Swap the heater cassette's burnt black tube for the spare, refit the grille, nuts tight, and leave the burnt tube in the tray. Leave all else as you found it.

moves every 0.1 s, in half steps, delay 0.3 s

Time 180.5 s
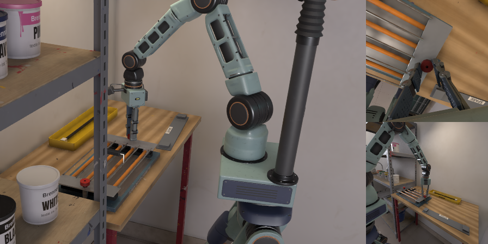C523 R467679642500600500468500595028e524549613

R500502500500608500500
R500502500500608500500
R500502500500608500500
R500502500500608500500
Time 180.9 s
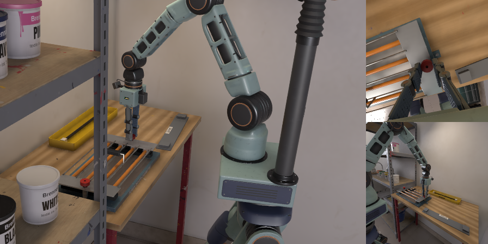C523 R466679642500600500547500588028e521549608

R500502500500608500500
R500502500500608500500
R500502500500610500500
R503502501500608500500e487504482
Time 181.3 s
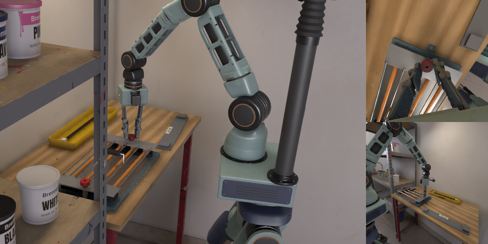C523 R466679642500600500596500527028e517549603

R503502501500606500500
R503502501502608499500
R502502499501608497500
R502502499499608498500
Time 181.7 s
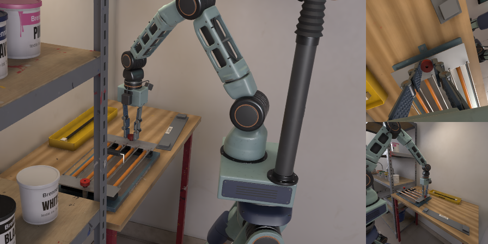C523 R466679642499600500585500448028e514550598

R502502499500600500500
R502502499502566499500
hold
hold
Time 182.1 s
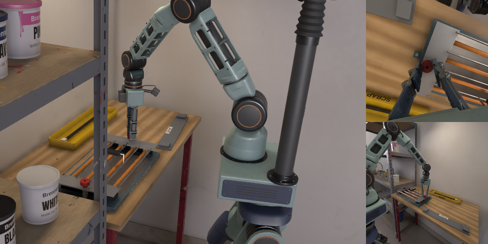C523 R466679642499600500522500402027e510551592

hold
R500502500500524500500
R500502500500544500500
R500502500500552500500
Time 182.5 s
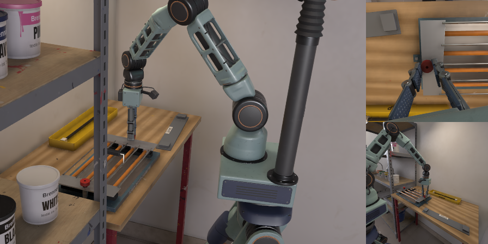C523 R466679642500600500495500400027e508552590

R500502500500550500500
R500502500500534500500
hold
hold
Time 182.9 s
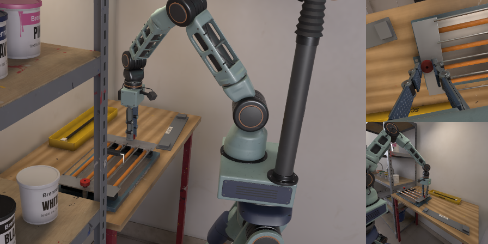C523 R466679642499600500473500404027e507553588

R501502502499504498520
hold
hold
R499498498501502502500
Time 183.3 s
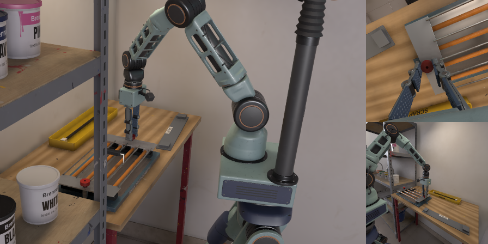C523 R466679642499600500460500408028e506553587

hold
R500500500
hold
hold
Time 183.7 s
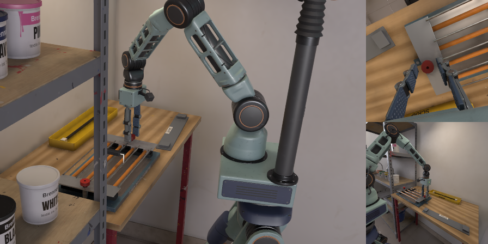C523 R466679642500600500459500409048e506554587

hold
R500476500
R500450500501500502540
R498426501507500508540
R498416501512500516540
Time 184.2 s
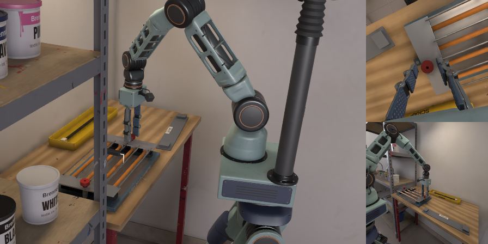C523 R466679642499600500458500409048e506553587

R498414501513500523540
R498420501515500526540
R498438501517500525540
R498458501516500523540
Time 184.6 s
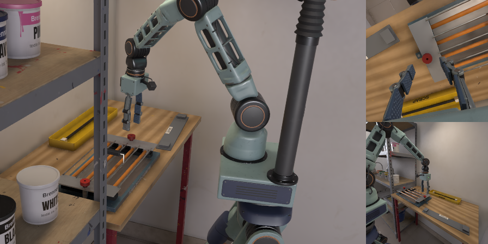C523 R466665642493600505458501409071e517546583

R498480501510500513500
hold
R497502499500500500500
hold
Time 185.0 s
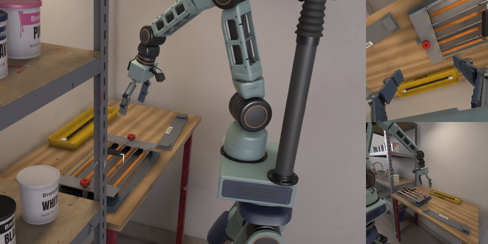C523 R466651642475595516458504410127e539537581

hold
hold
hold
hold
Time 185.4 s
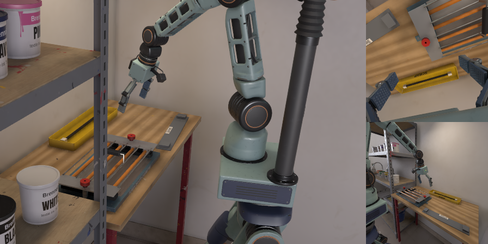C523 R466651642473595518457505410138e540537581

hold
hold
hold
hold
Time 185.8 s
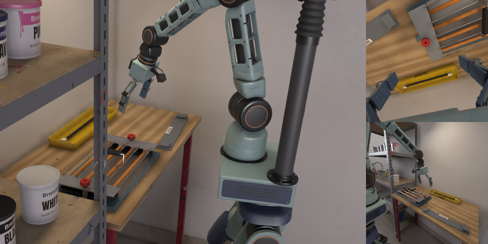C523 R466651642473595518457505410138e540537581

hold
hold
hold
hold
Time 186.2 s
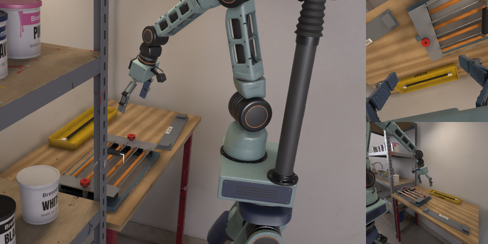C523 R466651642473595518457505410138e540537581

done
